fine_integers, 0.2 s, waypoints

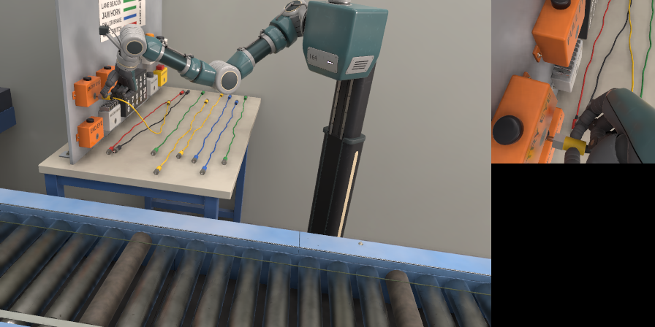R 704 -294 1044, 62 -5 -79, -64 -61 -46, 2, tips 17 35 106, 18 58 109, 7 45 63, -10 43 56, -22 41 51. Base. Camera 1139 989 1486, -56 -71 -43, -81 58 9
70358,-29399,104416,-24698,12344,-8898,151,1678,3532,10622,1832,5827,10927,659,4538,6302,-993,4315,5604,-2208,4145,5052,0,0,0

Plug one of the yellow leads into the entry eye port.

70349,-29392,104433,-24696,12349,-8893,0,2236,6327,8360,2621,2613,7987,661,4546,6304,-1014,4257,5569,-2178,4147,5041,-4,4,0
